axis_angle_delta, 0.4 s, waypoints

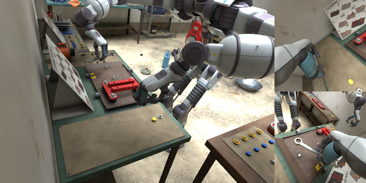R 677 -166 120, 0 0 -100, -45 89 0, 14, tips 22 41 153, 34 76 154, 9 76 154. L 649 417 175, 0 0 -100, -100 8 0, 16, tips 24 -33 133, 26 -84 135, 9 -54 93. Base. Camera 979 856 608, -42 -70 -57, -89 44 12

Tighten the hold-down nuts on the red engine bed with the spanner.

right position: -1.1 5.4 -0.4; rotation: 0.00 -0.01 1.00 25.7; gripper: 0.0; thumb: 0.3 2.1 -0.7; index: -0.2 -1.1 -0.4; middle: -0.1 -0.9 -0.4
left position: 0.0 0.0 0.0; rotation: -0.72 -0.67 -0.17 0.1; gripper: 1.6; thumb: 0.0 0.0 0.0; index: 0.0 0.0 0.0; middle: 0.0 0.0 -0.1
